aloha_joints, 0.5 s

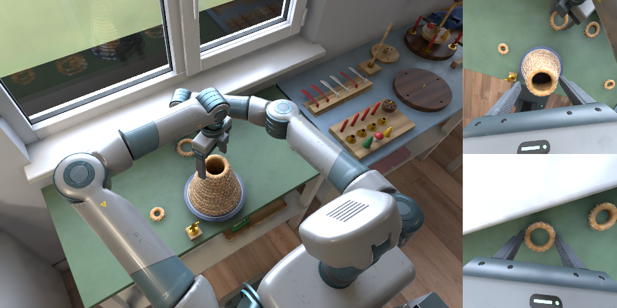R joints 82 4 -90 51 -96 84 -108, 753 -13 16, 0 0 -100, -43 -90 0, 82. L joints 107 18 -91 107 -74 89 -66, 516 7 238, 0 0 -100, 43 -90 0, 103. Torso joints 609. Base. Camera 31 286 1131, 45 -32 -83, -53 -85 4
[1.865, 0.319, -1.593, 1.866, -1.286, 1.559, -1.157, 0.81, 1.432, 0.068, -1.575, 0.883, -1.673, 1.467, -1.881, 0.64, 0.609, 0.000, 0.000, 0.000]

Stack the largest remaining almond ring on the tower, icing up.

[1.846, 0.525, -1.614, 1.796, -1.323, 1.607, -1.456, 0.74, 1.511, 0.129, -1.547, 1.058, -1.632, 1.551, -1.772, 0.62, 0.607, 0.000, 0.000, 0.000]
